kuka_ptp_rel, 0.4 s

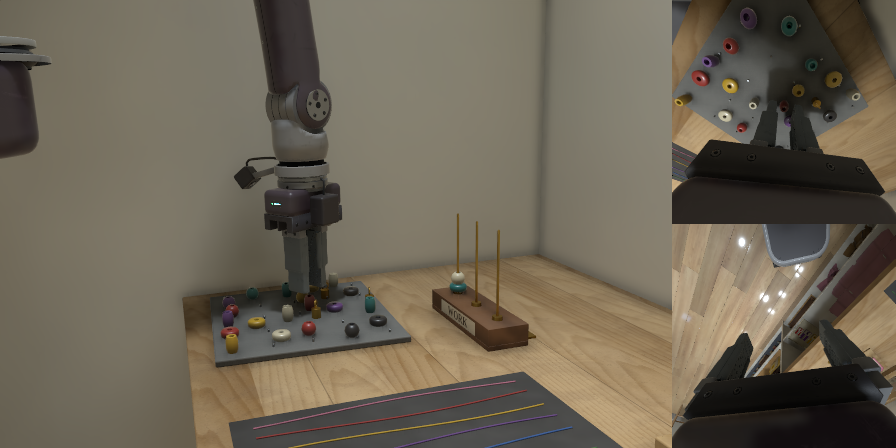R joints -13 10 30 122 0 19 13, 326 -126 221, 0 0 -100, 0 100 0, 94. L joints 72 48 30 93 2 9 -85, 171 526 49, 0 -1 -100, 18 98 -1, 22. Torso joints 809. Base. Camera 590 -124 291, -49 85 -21, 87 49 -4

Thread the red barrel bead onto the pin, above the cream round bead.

R: PTP_REL {A1 -0.03, A2 0.00, A3 0.00, A4 0.00, A5 -0.02, A6 0.00, A7 0.05}
L: PTP_REL {A1 -0.18, A2 3.18, A3 0.21, A4 -2.56, A5 0.20, A6 -0.82, A7 -0.02}
